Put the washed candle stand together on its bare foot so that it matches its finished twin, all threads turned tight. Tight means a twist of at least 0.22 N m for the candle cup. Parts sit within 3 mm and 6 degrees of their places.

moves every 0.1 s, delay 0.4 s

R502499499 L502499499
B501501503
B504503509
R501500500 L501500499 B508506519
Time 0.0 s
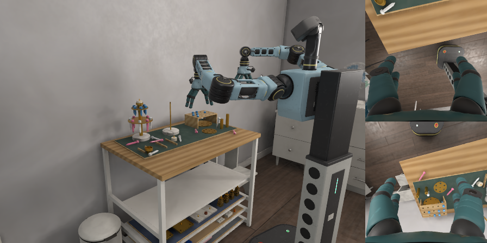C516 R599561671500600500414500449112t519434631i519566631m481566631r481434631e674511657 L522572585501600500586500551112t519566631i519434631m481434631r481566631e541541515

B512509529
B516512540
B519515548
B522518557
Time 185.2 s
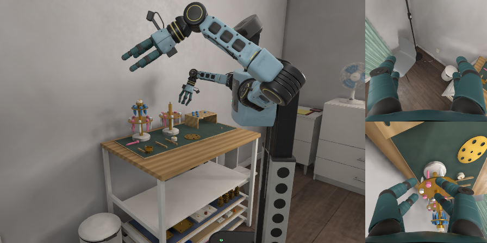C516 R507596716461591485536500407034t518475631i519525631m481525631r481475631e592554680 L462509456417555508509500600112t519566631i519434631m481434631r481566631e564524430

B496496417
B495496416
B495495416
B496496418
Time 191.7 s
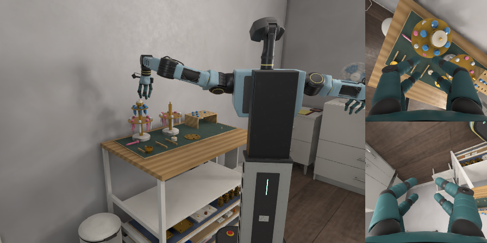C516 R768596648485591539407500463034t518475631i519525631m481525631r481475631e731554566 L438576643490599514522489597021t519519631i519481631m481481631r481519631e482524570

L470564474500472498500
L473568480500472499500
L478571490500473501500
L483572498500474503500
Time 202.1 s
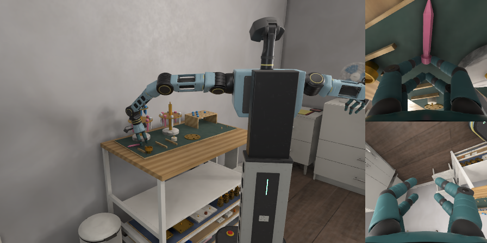C516 R768596648485591539407500463034t518475631i519525631m481525631r481475631e731554566 L438643628523597508468500595014t518515630i519485630m481493628r481505627e478546589

hold
Lt500492497i500513495m500504498r500496498
Li500512496m500503499r500497499
Lt500493498i500511496r500498499
Lm500502499
Lr500498499
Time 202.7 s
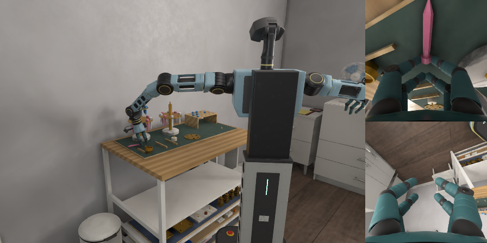C516 R768596648485591539407500463034t518475631i519525631m481525631r481475631e731554566 L438643628523597508468500595014t518515630i519484631m481493628r481505628e478546589

Lt500494498i500510496m500501499r500499499
Li500509497r500499500
Lm500501500
L501496499r500499500
L501489499m500501500
L507484500502498501500
L518481501506493503500t500495499r500500499
L531482504511488506500i500508498m500500499
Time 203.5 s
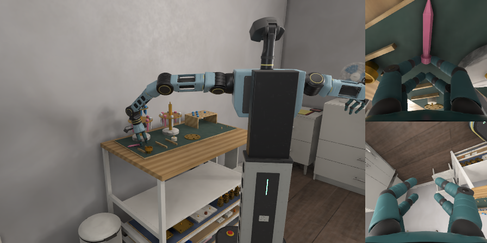C516 R768596648485591539407500463034t518475631i519525631m481525631r481475631e731554566 L438642628523597508468500595015t518515631i519484631m481492629r481506628e478546589

L542485507515484508500r500501500
L552487515520480508500t500495498m500499500e512462455
L560488524525476508500i500507498e513466463
L565486534530474506500t500496499m500499501r500501501
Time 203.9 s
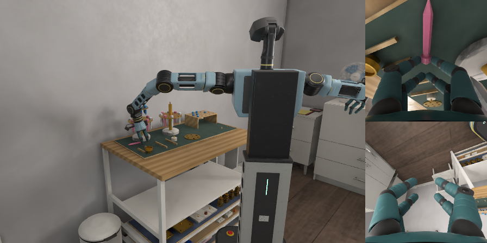C516 R768596648485591539407500463034t518475631i519525631m481525631r481475631e731554566 L443638629518597515461493592015t518515631i519484631m481492628r481507628e478539582

L567483543535473504500t500496499
L565480549539474501500i500508497m500501500r500499500
L563477551542475499500m500501500r500499500
L560474549545477497500i500507497m500499500r500501500
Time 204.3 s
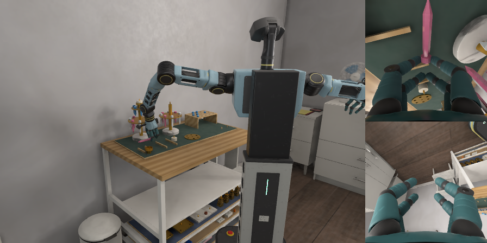C516 R768596648485591539407500463034t518475631i519525631m481525631r481475631e731554565 L458635635503593538445470578015t518515631i519484631m481491628r481507628e481527570

L556471544547478496500t500497499i500505498m500498501r500502501
L553467539549480495500m500497501r500503501
L550463533550481493500t500498499
L546458529549482490500t500497499m500499500r500501500
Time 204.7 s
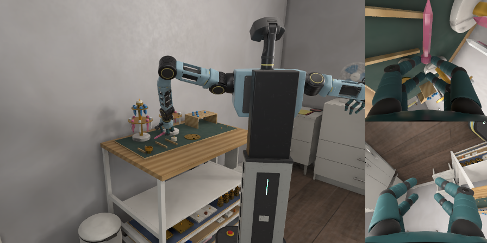C516 R768597648485591539407500463034t518475631i519525631m481525631r481475631e731553565 L479627654486565575428442537015t518515631i519484631m481491629r481507629e481525572

L542452525549483487500i500506498m500501500r500499500
L536445523547482484500t500495498i500508497m500503499r500497499
L527439521545481480500t500494498i500510497m500504499r500496499
L512438523541480477500m500504499
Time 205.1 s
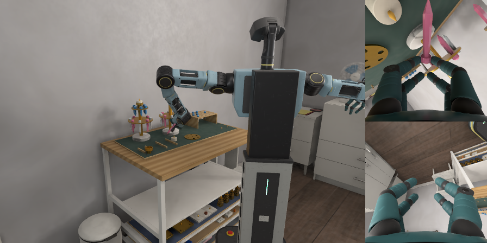C516 R768596648485591539407500463034t518475631i519525631m481525631r481475631e731553566 L492616664473528592421438496016t518516631i519484631m481489630r481510630e478539580

L494444526535478474500
L482457527527480476500i500509497m500501499
L476473523518484481500t500495499i500508498m500499500r500500499
L479486516510489488500t500496499i500507498r500501500
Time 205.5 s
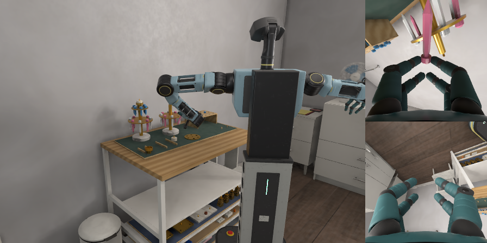C516 R768597648485591539407500463034t518475631i519525631m481525631r481475631e731553566 L501595673454488588417471452015t518515631i519484631m481492629r481507629e478550594

L486494508505494493500i500506498m500498501
L493498503r500502501
Lt500497499i500506498m500498501
Li500505498r500502501
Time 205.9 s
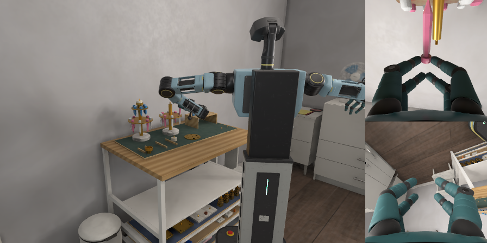C516 R768597648485591539407500463034t518475631i519525631m481525631r481475631e731554565 L496587679438482576423497437015t518515631i519484631m481491629r481507629e480552600

Lm500498500
hold
Lm500499500r500501500
Li500506498m500501500
L499500499t500496499i500507498m500502500r500499500
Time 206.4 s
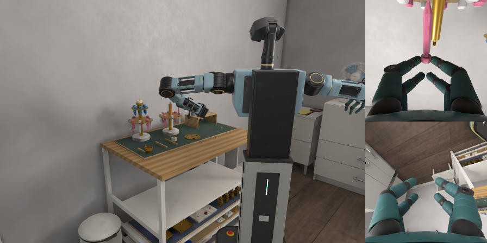C516 R768597648485591539407500463034t518475631i519525631m481525631r481475631e731554565 L494586680436482574424500435015t518516631i519484631m481489630r481509630e480552601

Lt500495498i500508497m500503499r500498499
hold
Li500507498m500501500
Lt500496499
Lt500495499i500508498m500501500r500499500
Li500509497
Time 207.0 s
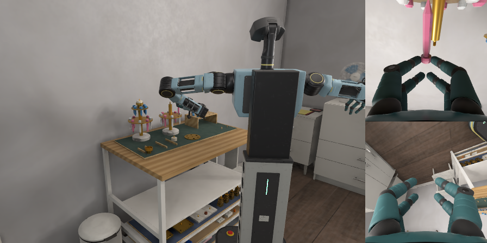C516 R768597648485591539407500463034t518475631i519525631m481525631r481475631e731554565 L494586680436483575424500435015t518515631i519484631m481491629r481508629e480552601

L499501499i500508498
L498505499502500500500t500496499i500507498m500499501r500501501
L497510500504500500500t500497499i500505498m500497501r500502501
L497514500505500500500t500498499i500504498m500496501r500503501
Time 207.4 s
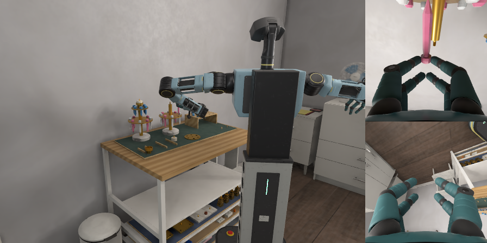C516 R768597648485591539407500463034t518475631i519525631m481525631r481475631e731554565 L494586680436483575424500435015t518515631i519484631m481491629r481507629e480552601

L498517500503500499500i500504499r500503501
L498521500498500496500i500503499m500497501r500503501
L498525500493500493500i500505499m500499500r500501500
L497528501485500487500t500496499i500507498m500502499r500498499
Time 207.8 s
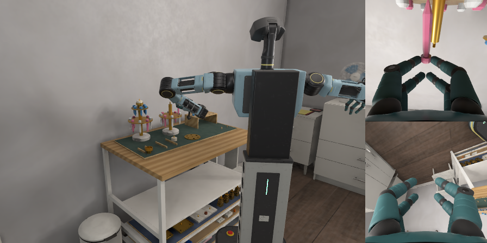C516 R768597648485591539407500463034t518475631i519525631m481525631r481475631e731554565 L493589680436480574424503435016t518516631i519484631m481489630r481509630e480553602

L497531502480500483500i500508498m500503499
L497531501482500484500t500495499m500504499r500497499
L497530499487501488500i500508497
L494522494493507493500i500507498m500501500r500499500
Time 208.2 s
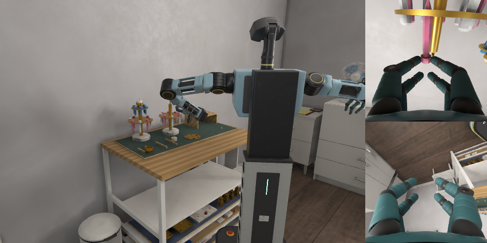C516 R768597648485591539407500463034t518475631i519525631m481525631r481475631e731554565 L493596681435487575424503435016t518516631i519484631m481488630r481510630e481555604

L490514489496514497500t500497499i500506498m500498500r500501500
L485506484499520499500i500504499m500497501r500502501
L483501482500522500500t500498499m500497501r500503501
Re500500501 L484500484500518500500i500503499m500497501r500503501e495479461
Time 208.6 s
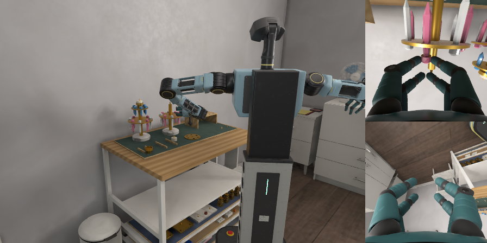C516 R768597649485591539407500463034t518475631i519525631m481525631r481475631e731554565 L492606681437510577423504436015t518515631i519484631m481491629r481508629e480554602

L488500489499512500500
L494500494
L498500498i500505498m500501500r500499500
L500500499500501500500t500497499i500507497m500502499r500498499
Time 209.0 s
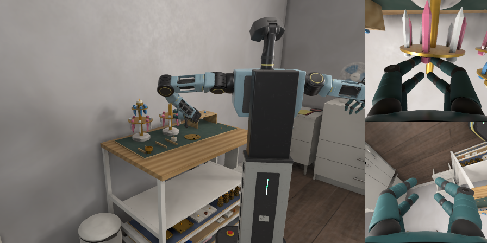C516 R768596648485591539407500463034t518475631i519525631m481525631r481475631e731554565 L488607677452510587413504452016t518516631i519483632m481488630r481510630e478547590

Li500505498
Lt500499500i500501500m500500499r500500499
Lt500501500i500498501m500498501r500502501
Lt500503500i500496500m500495501r500505501
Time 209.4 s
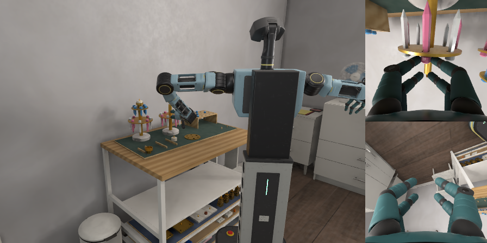C516 R768597648485591539407500463034t518475631i519525631m481525631r481475631e731554566 L487607676457511590410504456016t518516631i519484631m481488630r481510630e478545586

Lt500505500i500494500m500493501r500507501
Lt500509500i500491500m500489501r500513501
Lt500507500i500494500m500490501
Lr500509500
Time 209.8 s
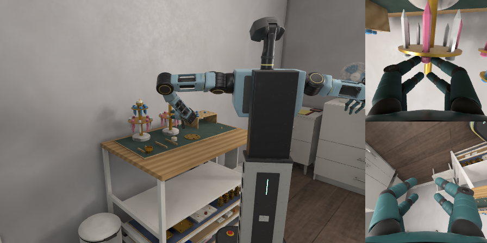C516 R768596648485591539407500463034t518475631i519525631m481525631r481475631e731554566 L487607676457511590410504456019t518517631i519482632m481487630r481511630e478545586

Li500499499m500496500
Lr500502500
hold
hold
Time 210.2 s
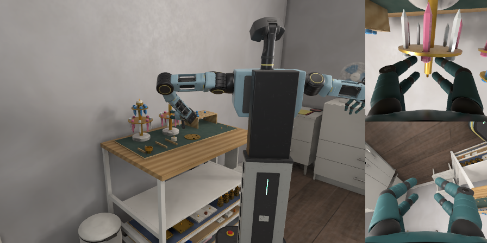C516 R768597648485591539407500463034t518475631i519525631m481525631r481475631e731554566 L487607676457511590410504456034t519525631i519475632m481476631r481524631e478545586

L500500499
Lt500493500i500506500m500506500r500495500
Lt500497499i500503499m500503499r500497499
Lt500489497i500515496m500515496r500485496
Lt500495500i500504500m500505500r500496500
Li500503501r500497501
Lt500503501i500496502m500501502r500499502
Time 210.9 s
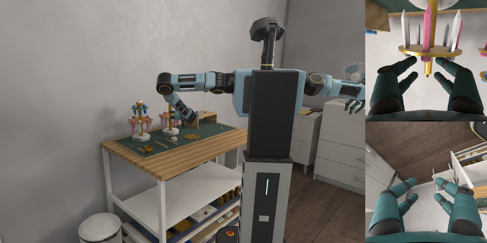C516 R768597648485591539407500463034t518475631i519525631m481525631r481475631e731554566 L487607676457511590410504456030t518522631i519477631m481477631r481523631e478545587

hold
Lt500491497i500512496m500511496r500489496
Lt500481493i500525489m500523489r500478489
Lt500497501i500504501m500500501r500500501
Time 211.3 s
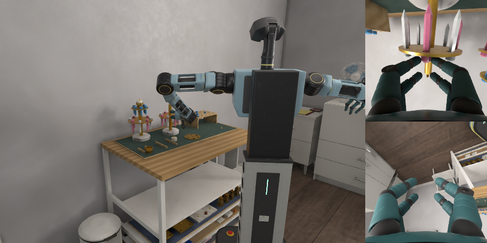C516 R768597648485591539407500463034t518475631i519525631m481525631r481475631e731554566 L487607676457511590410504456018t518517631i519482631m481484630r481517630e478545587

Lt500496499i500510497m500505499r500495499
Lt500489495i500521491m500513494r500487494
Lm500516492r500484492
L499500499t500489496i500518493m500512495r500489495
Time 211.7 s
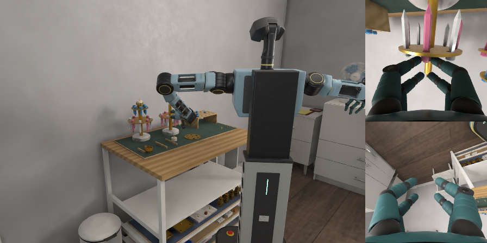C516 R768597648485591539407500463034t518475631i519525631m481525631r481475631e731554566 L487607676457511590410504456014t518514630i519484630m481494627r481506627e478545587

L498500498t500491497i500515494m500508497r500492497
L497500498t500493498i500513495m500506497r500494498
L496500497i500511496m500505498r500495498
L497500498t500495499i500510497m500503499r500496499
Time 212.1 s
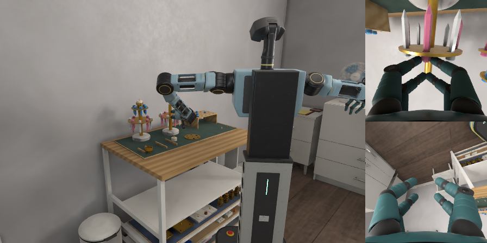C516 R768597648485591539407500463034t518475631i519525631m481525631r481475631e731554566 L487607676457511590410504456013t518515630i519485631m481495628r481506628e478545587

Li500508497m500502499r500498499
L500500500t500496499i500507498m500501500r500499500
L502500501t500497499i500506498m500499500r500500501
Lt500498499i500504498r500501500
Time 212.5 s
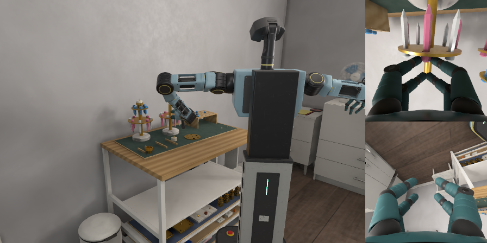C516 R768597648485591539407500463034t518475631i519525631m481525631r481475631e731554566 L486607675457511590410504456014t519515630i519485631m481494629r481507629e478545586

Li500503499m500499500r500501500
Lt500499500i500501500m500501500r500500499
Lt500501500i500499500m500499500
Lt500503500i500497500m500497500r500503500
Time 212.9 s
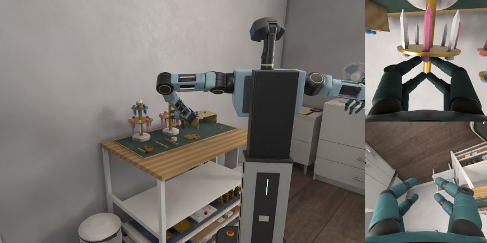C516 R768597648485591539407500463034t518475631i519525631m481525631r481475631e731554566 L486607676457511590410504456015t518516631i519484631m481493629r481508630e478545586

Lt500505500i500495500m500495500r500505500
Lt500510500i500490500m500485501r500514501
Lt500507500i500494500m500486501r500514501
Lt500504500i500496500m500488501r500512501
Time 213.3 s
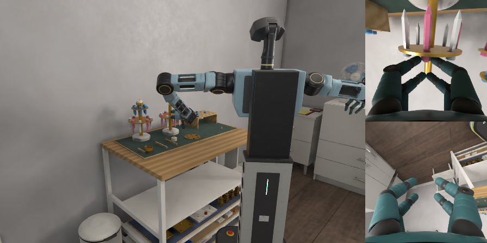C516 R768597648485591539407500463034t518475631i519525631m481525631r481475631e731554566 L487607676457511590410504456018t518517631i519482631m481492629r481508629e478545587

Lr500507501
hold
hold
Lm500499500
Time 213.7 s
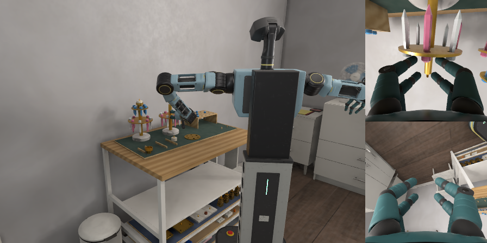C516 R768597648485591539407500463034t518475631i519525631m481525631r481475631e731554566 L487607676457511590410504456034t519525631i519475631m481478631r481523630e478545587

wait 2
L499493499
L499486500499500500500t500506500i500494500m500493500r500506500
L495479506495497498500t500510500i500490500m500489500r500510500
L492476513489494494500
L489479518482490491500
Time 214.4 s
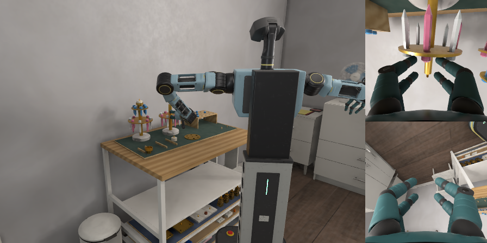C516 R768597648485591539407500463034t518475631i519525631m481525631r481475631e731554566 L487607676457511590410504456034t519525631i519475631m481475631r481525631e478545586

L490485519477488488500r500503500
L495492513473488485500
L501496505471488482500
L510502493467489479500
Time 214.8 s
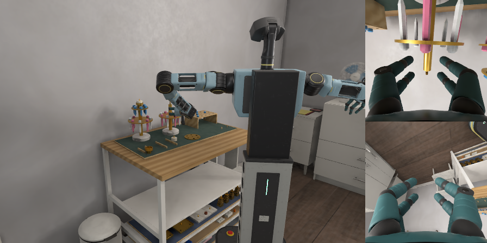C516 R768596648485591539407500463034t518475631i519525631m481525631r481475631e731554566 L484601679453521586413503451052t519535631i519466631m481466631r481533631e478542582

L519507483465491477500
L529515474461493474500
L538524469459495472500
L544534469458496469500
